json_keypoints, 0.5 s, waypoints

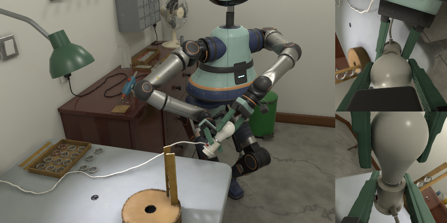R 449 -356 93, 93 -37 -2, -24 -64 73, 39. L 434 -312 129, -1 -74 -68, -10 67 -73, 58. Camera 1234 -905 719, -81 37 -45, 44 89 -6
{"right": {"points": [337.5, -311.7, 95.1, 456.2, -337.0, 71.4, 441.9, -375.0, 114.7]}, "left": {"points": [435.9, -223.4, 209.7, 430.2, -285.5, 99.9, 438.3, -338.3, 157.4]}}

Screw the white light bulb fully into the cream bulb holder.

{"right": {"points": [337.2, -311.7, 95.2, 454.7, -340.1, 75.5, 442.8, -371.4, 111.9]}, "left": {"points": [436.3, -223.9, 209.4, 464.1, -298.2, 112.3, 404.4, -325.5, 143.2]}}
